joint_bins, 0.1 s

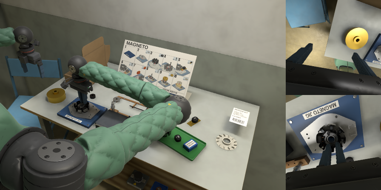R joints 74 17 -82 110 -104 98 99, 614 135 62, 0 -1 -100, 13 99 -1, 13. L joints 92 78 -90 124 91 -91 46, 603 436 151, 0 0 -100, 0 -100 0, 110. Torso joints 602. Base. Camera -134 -546 818, 73 34 -59, 43 -90 2

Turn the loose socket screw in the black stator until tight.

130 129 126 128 130 125 92 30 128 128 128 128 128 128 128 255 128 128 128 128
